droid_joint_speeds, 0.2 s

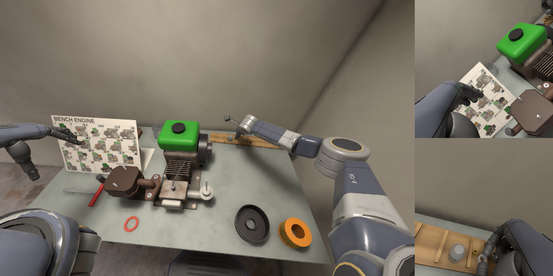R joints 20 77 -102 55 50 -48 78, 692 -123 81, 6 17 -98, 95 -32 1, 2, tips 18 34 106, 18 58 108, 7 44 68, -10 42 60, -21 40 54. L joints 102 72 -38 110 95 -107 -7, 297 434 362, 0 0 -100, -98 17 0, 96, tips 15 12 123, 21 -106 124, 4 -106 125, -13 -107 122, -28 -104 102. Torso joints 553. Base. Head 5 47. Camera 113 7 674, 68 5 -73, 8 -100 0

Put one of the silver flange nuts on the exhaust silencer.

[0.21, 0.33, 0.10, 0.70, 0.22, -0.20, -0.28, 1.00, 0.000, 0.000, 0.000, 0.000, 0.000, 0.000, 0.000, 0.000, 0.000, 0.000, 0.000, 0.000, 0.000, 0.000, 0.000, 0.00, 0.00, 0.00, 0.00, 0.00, 0.00, 0.00, 0.00, 0.000, 0.000, 0.000, 0.000, 0.000, 0.000, 0.000, 0.000, 0.000, 0.000, 0.000, 0.000, 0.000, 0.000, 0.000, 0.001, 0.000, 0.000, 0.00, 0.00, 0.00]
